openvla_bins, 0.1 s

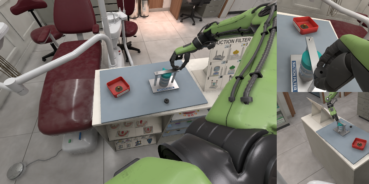R 218 -141 682, -9 76 64, -94 -27 19, 21, tips 15 27 124, 23 63 126, 6 63 125, -10 44 56. Base. Camera 624, 0 -59 -81

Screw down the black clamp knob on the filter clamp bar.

128 128 128 130 126 125 53 128 126 129 128 130 128 128 129 128 128 128 128 128 128 128
